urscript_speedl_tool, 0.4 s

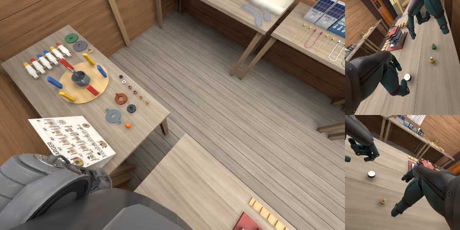R 55 766 -561, -5 100 8, 83 -1 56, 94, tips 15 -8 124, 23 100 126, 6 102 125, -10 40 66. L -17 780 -407, -1 100 0, -99 -1 12, 18, tips 17 -24 107, 17 -70 108, 6 -43 74, -10 -40 66. Base. Camera 927, 0 94 33, 100 0 0

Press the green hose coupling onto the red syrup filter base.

speedl(in_tool([-0.073, -0.001, 0.082, 0.07, -0.06, -1.10]), a=5) # right
rq_move(101) # right
set_thumb([0.000, 0.033, 0.001]) # right
set_index([0.000, -0.026, 0.000]) # right
set_middle([0.000, -0.031, 0.000]) # right
set_ring([0.000, 0.000, 0.000]) # right
speedl(in_tool([0.000, 0.000, 0.000, 0.00, 0.00, 0.00]), a=5) # left
rq_move(207) # left
set_thumb([0.000, 0.000, 0.000]) # left
set_index([0.000, 0.000, 0.000]) # left
set_middle([0.000, 0.000, 0.000]) # left
set_ring([0.000, 0.000, 0.000]) # left
set_base([0.000, 0.000, 0.000])
